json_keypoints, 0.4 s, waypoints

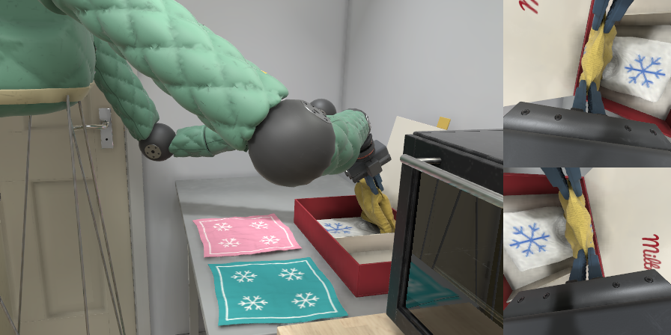R 860 -104 150, 53 18 -83, 85 -8 52, 6. L 870 0 151, 48 -30 -82, -85 8 -52, 6. Base. Camera 199 -1071 506, 30 92 -26, 95 -31 1
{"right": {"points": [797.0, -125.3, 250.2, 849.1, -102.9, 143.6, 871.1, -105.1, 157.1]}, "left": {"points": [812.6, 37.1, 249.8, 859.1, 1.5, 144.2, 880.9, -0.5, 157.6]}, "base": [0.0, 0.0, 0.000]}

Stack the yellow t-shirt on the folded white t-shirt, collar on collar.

{"right": {"points": [734.9, -119.9, 200.3, 766.8, -96.1, 86.4, 790.0, -98.4, 95.1]}, "left": {"points": [750.5, 41.6, 200.0, 776.6, 8.0, 87.1, 799.8, 5.8, 95.9]}, "base": [0.0, 0.1, 0.000]}
